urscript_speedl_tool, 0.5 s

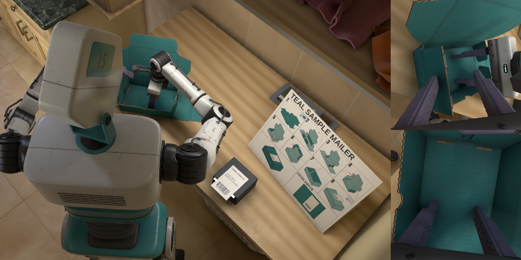R -143 1414 940, -18 98 3, 17 0 99, 63. L -248 1290 956, 65 75 6, 75 -64 -13, 64. Base. Camera 1430, 2 87 49, 100 -2 0

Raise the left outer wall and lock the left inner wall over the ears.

speedl(in_tool([0.000, 0.000, 0.000, 0.00, 0.00, 0.00]), a=5) # right
rq_move(128) # right
speedl(in_tool([0.022, -0.167, -0.121, 0.05, 0.01, 0.00]), a=5) # left
rq_move(128) # left
set_base([0.000, 0.000, 0.000])
